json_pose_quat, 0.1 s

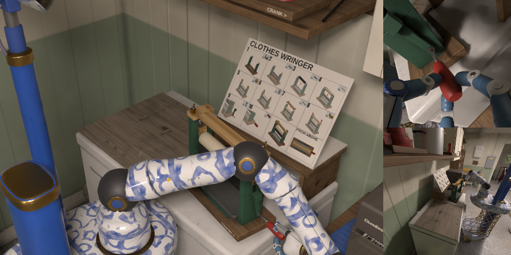R 421 -251 65, 31 85 -43, 31 -52 -80, 22, tips 0 -17 145, 18 10 146, -17 10 146. Base. Camera -436 -832 1121, 55 62 -56, 74 -67 -1
{"arm": {"position": [0.421, -0.251, 0.065], "rotation": [0.487, -0.844, -0.057, -0.216], "gripper": 0.022, "thumb": [0.000, -0.017, 0.145], "index": [0.018, 0.010, 0.146], "middle": [-0.017, 0.010, 0.146]}, "base": [0.000, 0.000, 0.000]}

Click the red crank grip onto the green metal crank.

{"arm": {"position": [0.422, -0.247, 0.065], "rotation": [0.483, -0.845, -0.051, -0.223], "gripper": 0.007, "thumb": [0.000, -0.011, 0.143], "index": [0.003, 0.004, 0.139], "middle": [-0.002, 0.006, 0.140]}}
